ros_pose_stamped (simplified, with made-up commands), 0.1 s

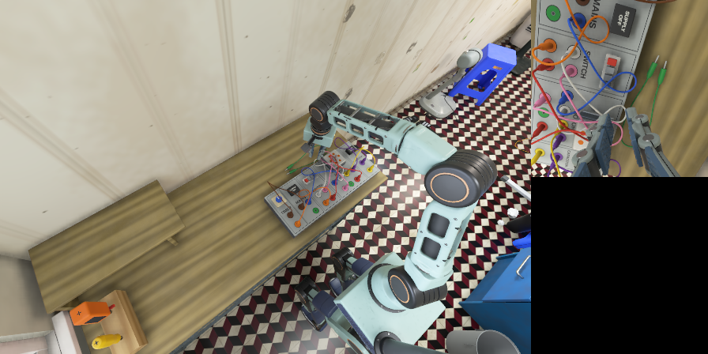R 536 -87 182, 0 -18 -98, 85 52 -9, 20. Base. Camera 248 396 952, 36 -30 -88, -58 -81 4
pose: {position: {x: 0.5363, y: -0.0870, z: 0.1823}, orientation: {x: 0.487, y: 0.869, z: -0.076, w: 0.045}}
gripper: {position: 0.0200}
base: {forward: 0.0000, left: 0.0000, turn_left: 0.000}

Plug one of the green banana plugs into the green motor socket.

pose: {position: {x: 0.5649, y: -0.0597, z: 0.1523}, orientation: {x: 0.578, y: 0.799, z: -0.136, w: 0.089}}
base: {forward: 0.0000, left: 0.0001, turn_left: 0.000}
